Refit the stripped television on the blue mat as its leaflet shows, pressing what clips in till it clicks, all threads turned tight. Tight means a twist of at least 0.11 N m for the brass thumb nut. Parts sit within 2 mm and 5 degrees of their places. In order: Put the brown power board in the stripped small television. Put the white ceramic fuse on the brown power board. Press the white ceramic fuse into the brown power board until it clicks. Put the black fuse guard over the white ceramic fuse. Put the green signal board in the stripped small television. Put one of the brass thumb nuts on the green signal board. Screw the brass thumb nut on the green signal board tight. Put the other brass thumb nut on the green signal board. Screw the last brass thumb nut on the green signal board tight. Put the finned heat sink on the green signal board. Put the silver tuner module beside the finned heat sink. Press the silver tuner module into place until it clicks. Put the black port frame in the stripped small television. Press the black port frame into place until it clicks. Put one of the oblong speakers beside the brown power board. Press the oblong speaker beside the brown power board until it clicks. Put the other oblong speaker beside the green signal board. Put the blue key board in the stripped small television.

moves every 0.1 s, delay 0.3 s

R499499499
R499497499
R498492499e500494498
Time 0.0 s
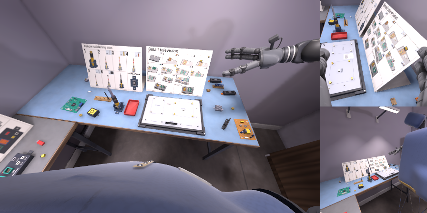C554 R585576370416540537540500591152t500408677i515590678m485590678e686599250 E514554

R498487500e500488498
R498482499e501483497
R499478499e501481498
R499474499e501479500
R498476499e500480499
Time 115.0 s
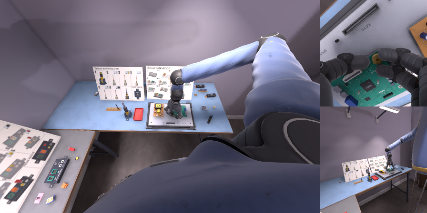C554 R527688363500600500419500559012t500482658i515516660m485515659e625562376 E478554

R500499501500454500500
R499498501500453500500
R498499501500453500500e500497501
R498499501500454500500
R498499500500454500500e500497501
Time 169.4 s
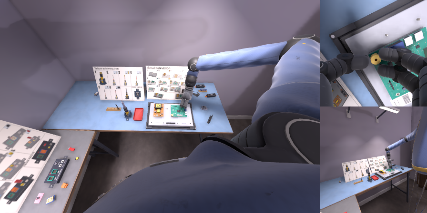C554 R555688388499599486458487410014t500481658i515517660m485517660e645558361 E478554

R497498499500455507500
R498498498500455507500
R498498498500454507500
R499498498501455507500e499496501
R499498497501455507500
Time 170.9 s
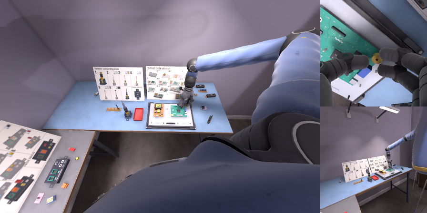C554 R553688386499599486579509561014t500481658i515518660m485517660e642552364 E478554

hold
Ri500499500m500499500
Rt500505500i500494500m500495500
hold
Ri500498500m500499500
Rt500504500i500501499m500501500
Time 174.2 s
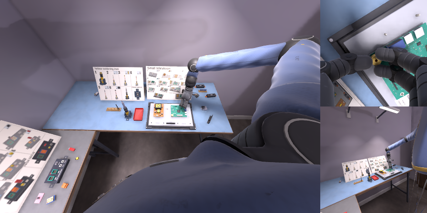C554 R555689388499599486436489424002t500487658i515511660m485511659e645559361 E478554

R500500496500546493500
R500500496500546493500
R500500496500546493500t500502499i500499500m500499500e502503498
R500500496500545493500e501501499
R499500496500545493500e501502499
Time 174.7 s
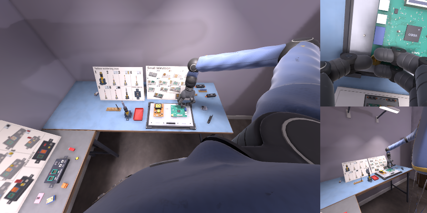C554 R555689387500599486400500503001t500487658i515509659m485511659e646560361 E478554

R499500496500546493500e502504498
R499500496500543494500m500498500e502503498
R499500497500526496500e501503499
hold
Rm500497499
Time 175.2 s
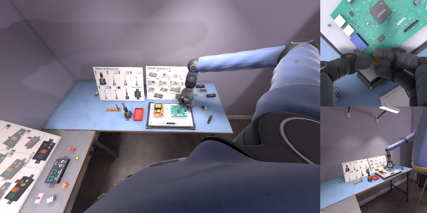C554 R555689387500599486439511579001t500487658i515509658m485512659e646562360 E478554

Rt500503498i500498500
R500500497
R500498497500497500500t500501499i500501501m500499499
R500495497500491501500t500497500i500505501m500502500
R500496498500476504500t500494501i500507502m500505501
R500497500500461506500
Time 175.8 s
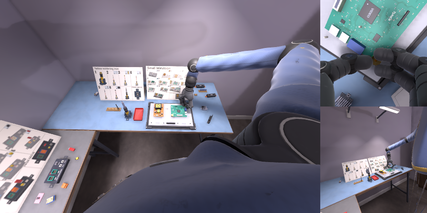C554 R555689386500599486452512587001t500487658i515509658m485512660e646562360 E478554

R500498500500455507500i500504501m500505501e498495502
R499498501500454507500m500505501
R499498501500453507500m500505501
R499499500500453506500
R499499500501454506500m500500501
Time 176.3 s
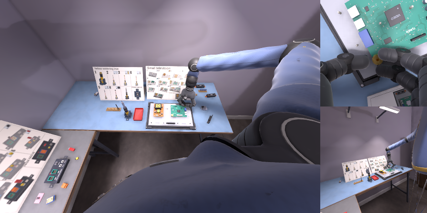C554 R555688387499599486411506544012t500482659i515516660m485515659e646561360 E478554

R499499501500455507500m500498500e498496502
R499499501500454507500
R499499501500454507500
R498499500500455507500
R498498500501456507500e498495502
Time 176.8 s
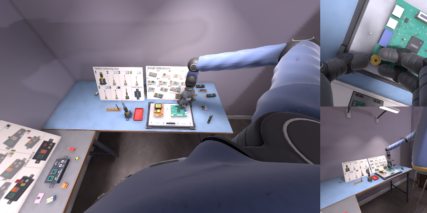C554 R555688388500599486410494458014t500481659i515517660m485518661e645560361 E478554

R498498500501455507500
R497498500500454506500
R497499499500455506500
R497498499500455507500
R498498498500455507500e499497501
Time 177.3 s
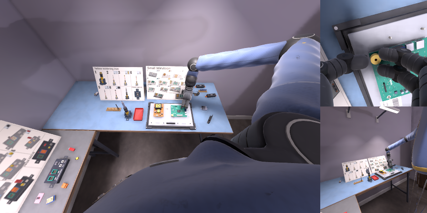C554 R555688388499599486476486404013t500481659i515517660m485517660e645558362 E478554

R498498498501455507500
R498498498501455507500
R499499497500455507500e499497501
R498499497500455507500
R498498498500454507500
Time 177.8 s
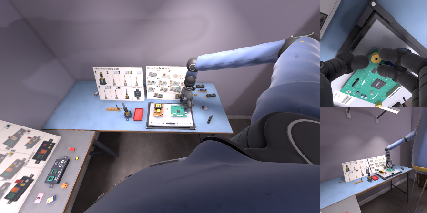C554 R553688388499599486561490421013t500481659i515517660m485517660e644557363 E478554

R500498497500455506500e499496501
R500498496501455506500
R499498496500455507500
R500498497500455507500e501497499
R500500497500455507500
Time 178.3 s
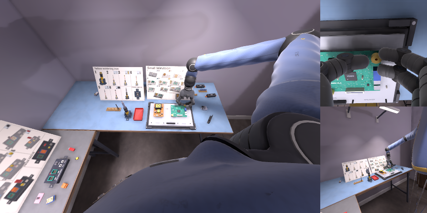C554 R553688387500599486600500497013t500481659i515517660m485517660e643554363 E478554

R500502497500455507500
R501503498500461506500e499499502
R501501498500478503500
hold
hold
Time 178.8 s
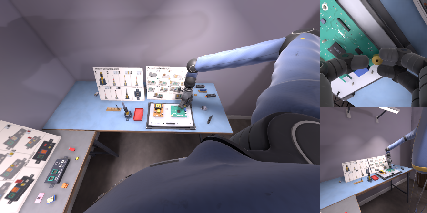C554 R553689386499599486566511574014t500481659i515517661m485517660e643554364 E478554

R499498499
hold
hold
R499499499
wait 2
Rt500502500i500498500m500498500
Rt500505500i500494500m500495500
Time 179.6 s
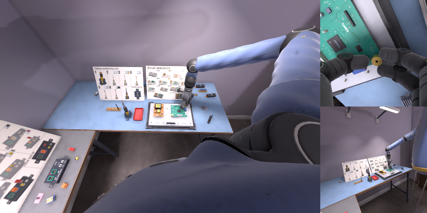C554 R553689386499599486557512582014t500481659i515517661m485517660e642552364 E478554

Rm500495500
Rt500504500i500498499m500500499
Rt500504500i500501499m500501499
Rt500500499i500497499m500497499
Rt500501498i500495498m500494498
hold
Rt500502498
R499498498500508499500t500503498i500496498
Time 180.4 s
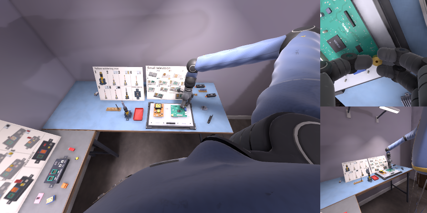C554 R553689386499599486557512582006t500486659i515514661m485515661e642552364 E478554

R498498498500520497500m500495498
R498498499500531495500
R498498500501540494500t500503499i500496498m500494498
R498499500501546493500e500503500
R498499500500547493500i500495498
R498499500500547493500t500501500i500497499m500497499
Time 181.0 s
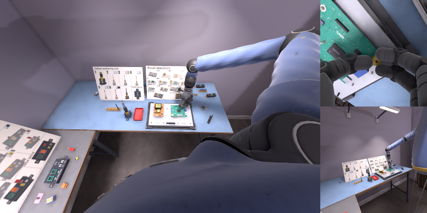C554 R553689386499599485577510563004t500487657i515512660m485514660e642553364 E478554

R499499500500546493500
R500499500500546493500e501504499
R500499500501547493500
R500499500501547492500
R500499500500546492500e500503500
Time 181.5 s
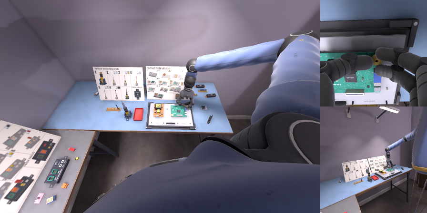C554 R553689387499599486598498480003t500488657i515512660m485513660e643556363 E478554

R500499499500546493500
R501499499500547493500
R501499499500547493500t500502500i500495497m500496498e501502499
R501499499500547492500
R500499498500546492500
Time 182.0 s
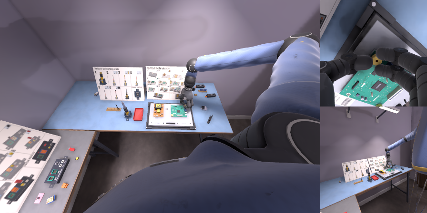C554 R553690388499599486545488412003t500487657i515513661m485512660e643558363 E478554

R500500498500546493500t500504498i500495497m500496498
R501500498500546493500e502504498
R501500498500547493500
R501500497500547493500
R500500497500546493500e501503499
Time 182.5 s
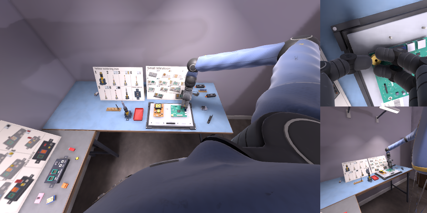C554 R555689388500599486458487410002t500486658i515511660m485511659e645559362 E478554

R500500497500546493500
R500500497500546493500
R500500496500547493500
R500499496500547493500t500502499i500499500m500499500e502502498
R499500496500546493500e500500500
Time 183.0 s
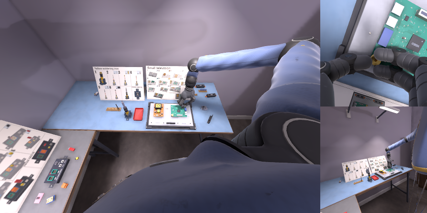C554 R555689388500599486403496477001t500486658i515510659m485510659e646560361 E478554

R499500496500546493500
R499500496500546493500
R498500496499542494500
R499500497499525496500
R499500497t500503499
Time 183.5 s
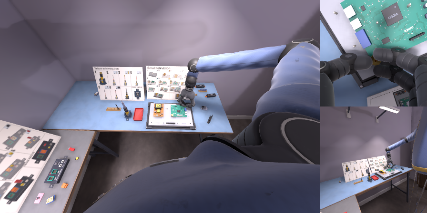C554 R555689387500599486421508561001t500486658i515508658m485511659e646561360 E478554

Rm500497500
Ri500499500m500497499
Rt500503498
R499497497500497500500t500501499i500501501m500499500
R500495498500490501500t500497500i500506501m500503500
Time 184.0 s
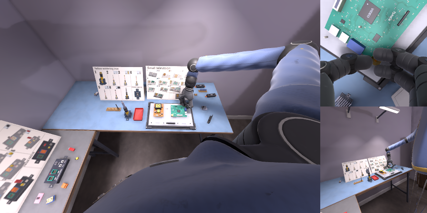C554 R555689386500599485452513587000t500487658i515508658m485511659e646563360 E478554

R500496499501475504500t500494501i500508502m500505501e501497499
R500497499501461506500i500507501m500506500e500496500
R499498500500455507500m500506501
R499499501500453507500m500505501
R499499500500454507500e499498501
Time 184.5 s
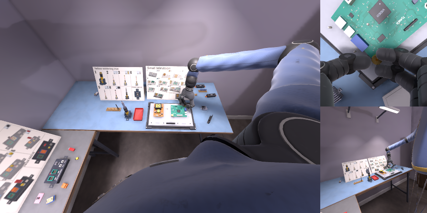C554 R555688386500599486430510571008t500484658i515514660m485513659e646562359 E478554

R500498501500454507500m500501500
R500498501500455506500m500499500e500495501
R500499501501455506500
R499499501500454507500
R498499500500455507500m500499500
